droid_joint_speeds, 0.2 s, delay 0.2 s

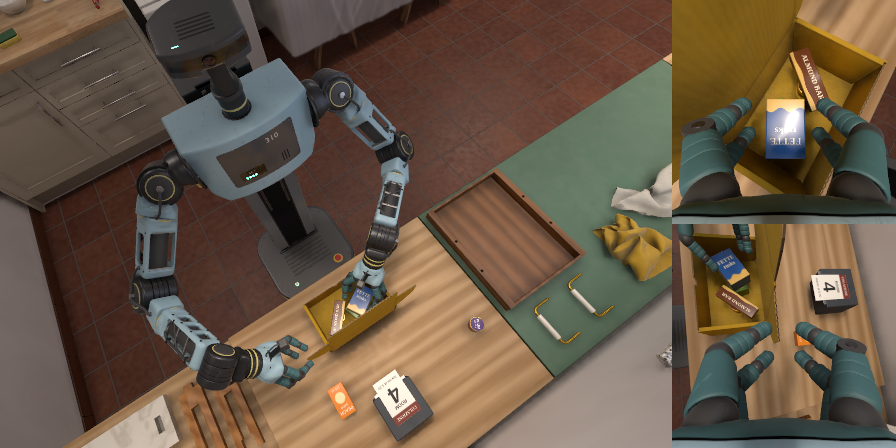R joints 39 41 -26 95 76 -82 33, 553 -183 230, 26 55 -79, 97 -15 21, 23, tips 19 -20 131, 19 20 131, -19 20 131, -19 -20 131. L joints 27 31 -45 105 49 -64 76, 487 34 108, 31 -52 -80, -87 -50 -1, 67, tips 19 42 131, 19 -42 131, -19 -42 131, -19 42 131. Torso joints 751. Base. Camera 671 -71 1104, -39 16 -91, 54 84 -8

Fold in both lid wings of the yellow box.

[0.00, 0.00, 0.00, -0.01, 0.00, 0.00, -0.01, 0.79, 0.000, 0.000, 0.000, 0.000, 0.000, 0.000, 0.000, 0.000, 0.000, 0.000, 0.000, 0.000, 0.04, 0.57, 0.43, 0.27, 0.72, -0.14, -0.60, 0.70, 0.000, -0.035, 0.000, 0.000, 0.032, 0.001, 0.000, 0.032, 0.001, 0.000, -0.030, 0.001, 0.000, 0.000, 0.000, 0.00]
